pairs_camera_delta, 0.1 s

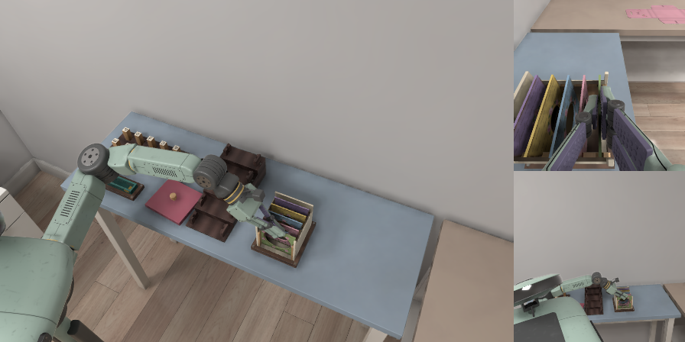R 56 162 1130, 72 65 27, -44 71 -55, 3. Base. Camera 1996, -4 -63 -78

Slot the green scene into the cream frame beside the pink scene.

position x=+0 y=+1 z=+0 rotation rx=+0.1 ry=-0.3 rz=+0.2 grip=-3 | base forward=+0 left=+0 turn_left=+0.0
